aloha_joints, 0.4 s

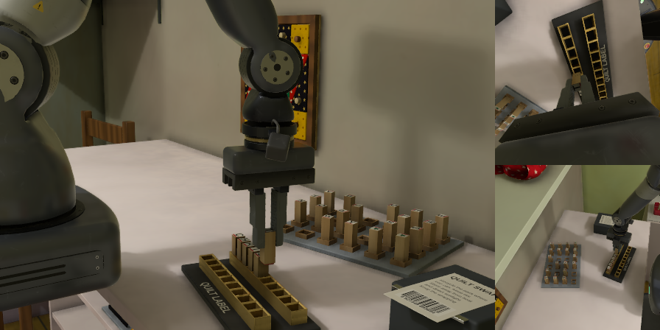R joints 22 35 117 0 28 -101, 351 -118 91, 0 0 -100, -98 19 0, 15. Torso joints 580. Base. Camera -77 -730 351, 53 82 -21, 84 -54 1
[0.386, 0.609, 2.048, 0.002, 0.482, -1.767, 0.14, 0.580, 0.000, 0.000, 0.000]

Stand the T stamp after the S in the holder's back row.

[0.387, 0.694, 2.047, 0.002, 0.397, -1.768, 0.00, 0.580, 0.000, 0.000, 0.000]
